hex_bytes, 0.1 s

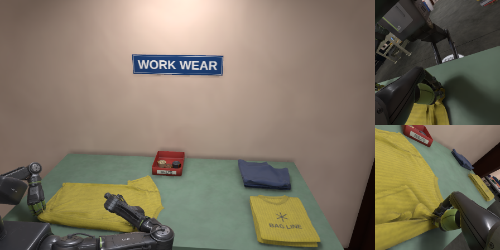R -250 958 1060, 1 100 3, 75 -2 66, 0, tips 14 36 125, 21 50 126, 5 52 126, -13 48 122, -27 49 109. L -784 953 1142, 0 100 -2, -37 2 93, 0, tips 17 -39 125, 23 -53 127, 2 -49 126, -12 -47 121, -27 -49 110. Base. Camera 994, 0 37 93, 100 0 0

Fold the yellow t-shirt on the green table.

8078178137F1801861FFF8008008008008008008008008008008008008008008007EC8198087F57FC87AFFF800800800800800800800800800800800800800800800800800800
